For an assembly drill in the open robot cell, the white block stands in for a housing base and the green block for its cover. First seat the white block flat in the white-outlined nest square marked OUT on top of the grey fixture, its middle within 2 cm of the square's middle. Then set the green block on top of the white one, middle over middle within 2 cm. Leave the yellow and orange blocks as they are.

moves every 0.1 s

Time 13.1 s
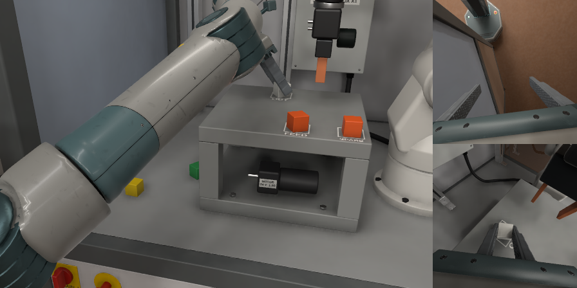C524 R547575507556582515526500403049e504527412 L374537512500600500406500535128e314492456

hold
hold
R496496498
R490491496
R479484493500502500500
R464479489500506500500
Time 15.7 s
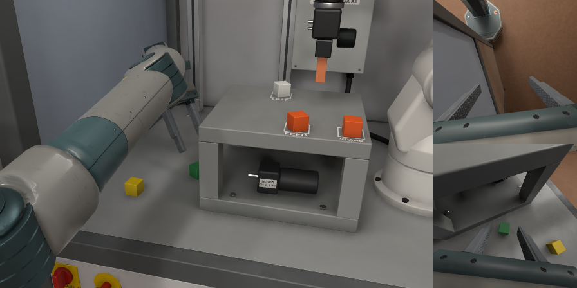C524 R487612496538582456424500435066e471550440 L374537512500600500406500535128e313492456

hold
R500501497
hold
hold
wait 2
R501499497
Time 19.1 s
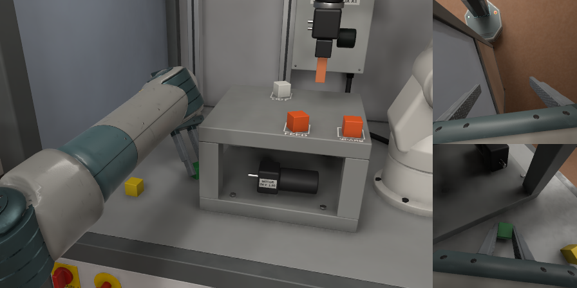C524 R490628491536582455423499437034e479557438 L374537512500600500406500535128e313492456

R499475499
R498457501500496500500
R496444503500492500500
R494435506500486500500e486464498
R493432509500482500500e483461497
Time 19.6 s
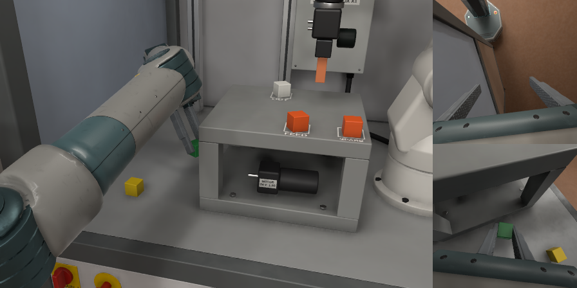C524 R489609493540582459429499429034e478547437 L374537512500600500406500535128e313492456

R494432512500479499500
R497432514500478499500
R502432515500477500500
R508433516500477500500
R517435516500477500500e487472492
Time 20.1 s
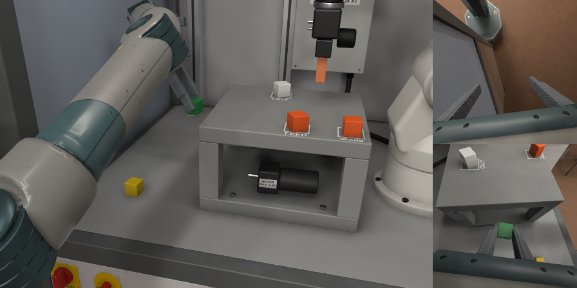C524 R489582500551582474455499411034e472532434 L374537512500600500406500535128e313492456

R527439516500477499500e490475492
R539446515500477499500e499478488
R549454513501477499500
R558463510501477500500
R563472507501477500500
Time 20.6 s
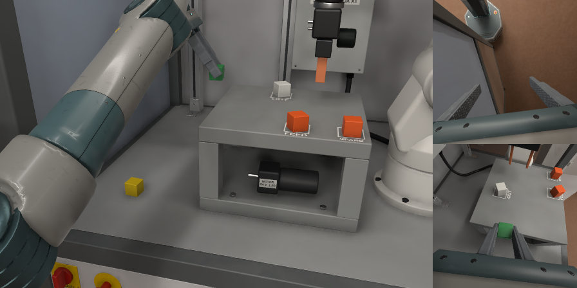C524 R506562506556582491486499401034e474522429 L374537512500600500406500535128e313492456

R567480505500477500500
R568487503500477499500
R568493502501477499500e542500476
R566498500501478500500e541502475
R559502498501483500500
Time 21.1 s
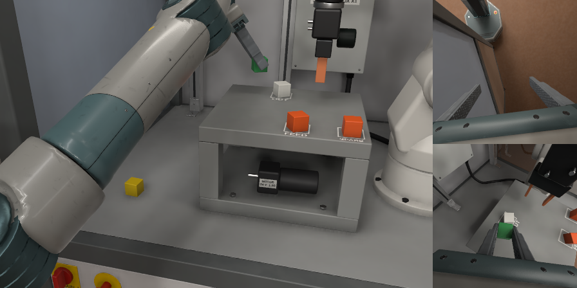C524 R531558508557582508515499401034e491520418 L374537512500600500406500535128e313492456

R550505497501488500500
R537507497
R524507497
R512504498
hold
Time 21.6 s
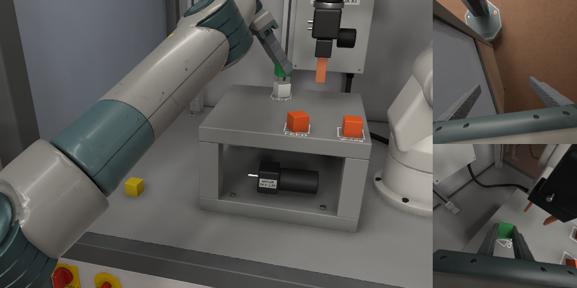C524 R547561507555582514525500403034e499522414 L375537512500600500406500535128e313492456

hold
hold
hold
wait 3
R497499499
hold
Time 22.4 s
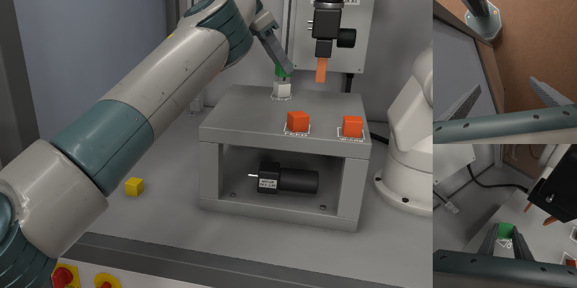C524 R547561507556582514525500403034e499523414 L374537512500600500406500535128e313492456

hold
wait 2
R499499498
R499501498
R499503498
R499505498
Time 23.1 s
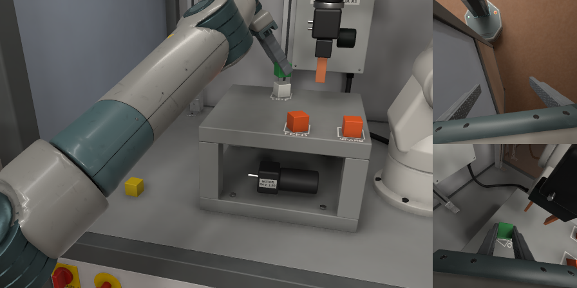C524 R547561507556582514525500403034e499523414 L374537512500600500406500535128e313492456

R499506498
R499506498
R499506498
R499506498
R500506498499500500500
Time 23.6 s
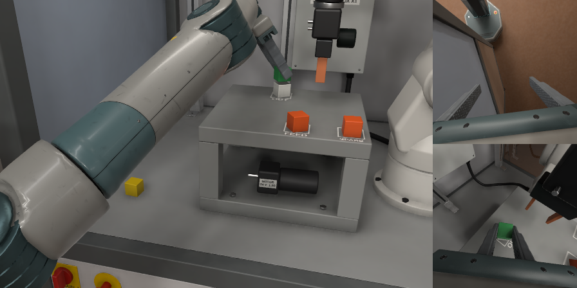C524 R547564507556582514525500403034e501524413 L374537512500600500406500535128e313492456

R500506498
R499506498
R499506498
R499499498
hold
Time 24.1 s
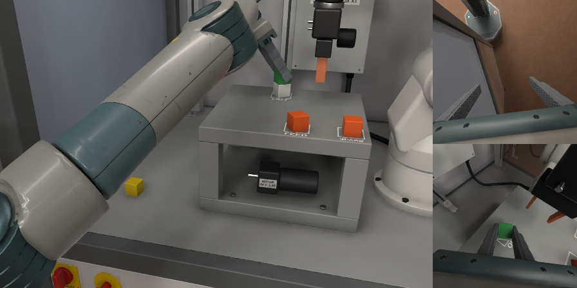C524 R547566507556582514525499403034e501525413 L374537511500600500406500535128e313492456

hold
hold
hold
hold
R500499498501500500532
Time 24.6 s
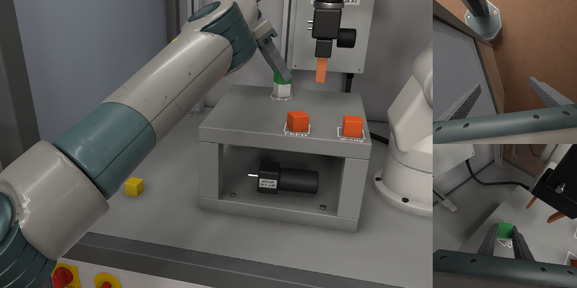C524 R547566507556582513525499403034e501525414 L374537512500600500406500535128e314492456

hold
hold
hold
R498498498
R494493497
R487486495
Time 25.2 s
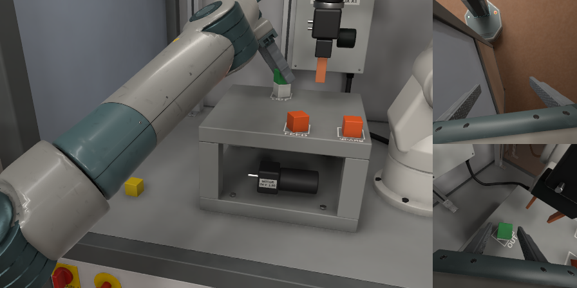C524 R547566507556582514525500403066e501524413 L374537512500600500406500535128e313492456

R476477490
R465471485
R457470479
R453472476
R455478476e496479487
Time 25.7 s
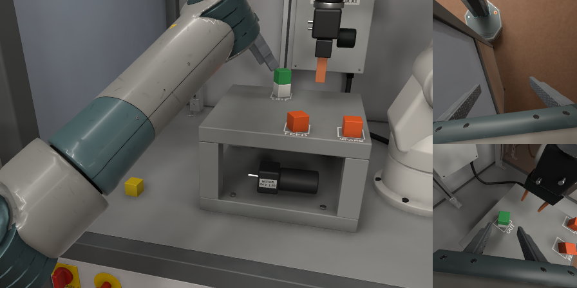C524 R533555502556582515525500403066e501516408 L374537511500600500406500535128e313492456

R461484479e495482490
R470490483
R479493488
R488496492
hold
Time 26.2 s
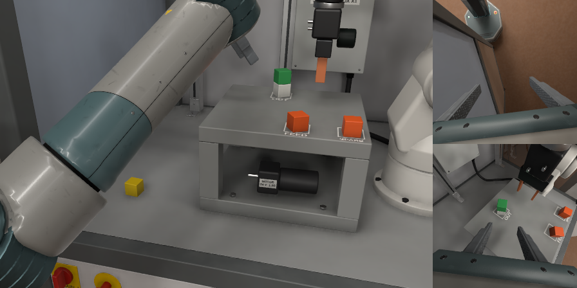C524 R521551496556582514525500403066e501510403 L374537512500600500406500535128e314492456

hold
hold
hold
hold
hold
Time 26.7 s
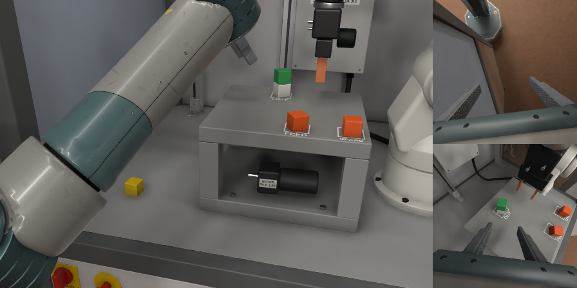C524 R521551495556582514525500403066e501510403 L374537512500600500406500535128e314492456

hold
hold
hold
hold
hold
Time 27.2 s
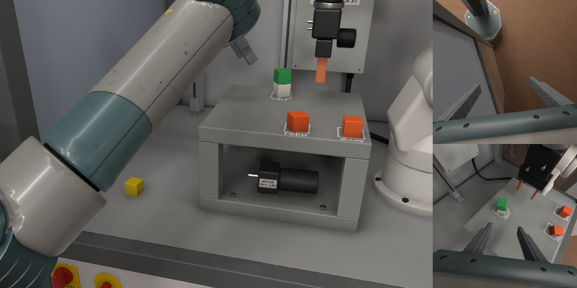C524 R521551495556582514525500403066e501510403 L374537512500600500406500535128e314492456

done
